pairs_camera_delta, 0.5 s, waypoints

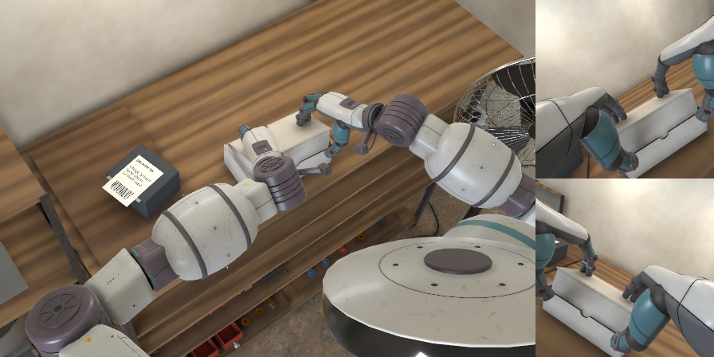R 114 -102 1495, -33 44 84, -60 -78 18, 77, tips 21 8 153, 30 105 155, 6 107 154. L -10 -39 1446, -2 28 96, 40 88 -24, 75, tips 21 -11 153, 30 -105 155, 6 -108 154. Base. Camera 2158, 5 -54 -84

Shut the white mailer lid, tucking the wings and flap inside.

R: position x=+4 y=+9 z=+2 rotation rx=-2.7 ry=+1.9 rz=-1.4 grip=-1 thumb thumb_x=+1 thumb_y=+1 thumb_z=+0 index index_x=+0 index_y=+1 index_z=+0 middle middle_x=-1 middle_y=+0 middle_z=+0 | L: position x=+4 y=+10 z=+2 rotation rx=-3.4 ry=+1.1 rz=-1.0 grip=+1 thumb thumb_x=+0 thumb_y=+1 thumb_z=+0 index index_x=+0 index_y=+0 index_z=+0 middle middle_x=+0 middle_y=+3 middle_z=+0 | base forward=+0 left=+0 turn_left=+0.0
